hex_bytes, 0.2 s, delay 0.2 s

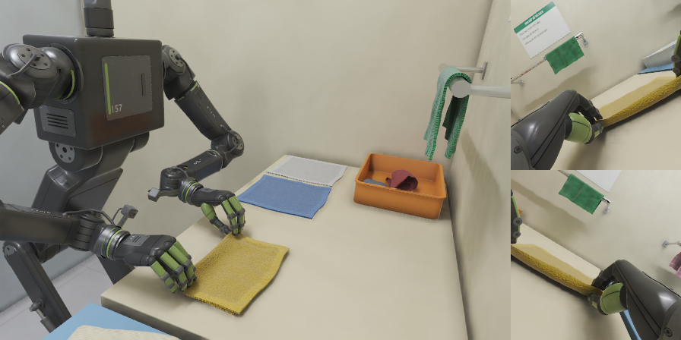R -111 449 600, 67 74 -12, 69 -67 -29, 1, tips 16 39 123, 21 56 126, 4 55 125, -13 55 121, -28 53 109. L -33 446 786, 53 73 -42, -69 67 29, 0, tips 17 -41 123, 21 -57 125, 4 -55 125, -12 -52 121, -27 -53 109. Base. Camera 1293, 2 34 94, 100 -5 0

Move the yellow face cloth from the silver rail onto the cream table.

8067F47FF800800800FFF800800800800800800800800800800800800800800800800800800800800800FFF800800800800800800800800800800800800800800800800800800
